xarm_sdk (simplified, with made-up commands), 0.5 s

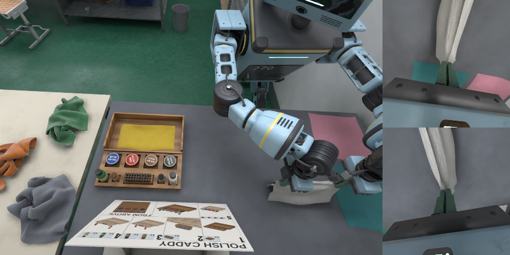R 637 -98 114, 1 -1 -100, 100 -10 1, 2. L 654 101 114, 0 0 -100, -100 9 0, 2. Base. Camera 821 -466 770, -54 7 -84, 6 100 4
right.set_servo_cartesian([637.2, -97.8, 114.1, 179.6, 0.4, 84.4])
right.set_gripper_position(19)
left.set_servo_cartesian([654.2, 100.5, 113.9, -179.9, 0.1, -95.1])
left.set_gripper_position(18)
base.move(0.0, 0.0, 0.0)

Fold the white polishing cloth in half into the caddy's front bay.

right.set_servo_cartesian([615.6, -95.1, 169.0, 179.6, 0.5, 84.4])
right.set_gripper_position(0)
left.set_servo_cartesian([632.9, 102.7, 167.9, -180.0, 0.2, -95.1])
left.set_gripper_position(0)
base.move(0.0, -0.1, 0.0)
